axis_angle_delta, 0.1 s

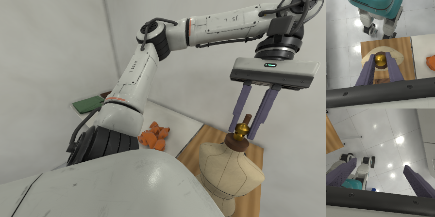R 345 -275 375, 0 0 -100, 0 -100 0, 128. L 355 213 381, -34 -21 -92, -53 85 0, 28. Base. Head 70 30. Camera 101 85 565, 29 81 -50, 94 -34 0

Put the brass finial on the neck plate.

right position: 0.0 0.0 0.0
left position: 0.0 0.0 -0.5; gripper: 0.0
base: 0.0 0.0 0.0
head: -0.1 0.0
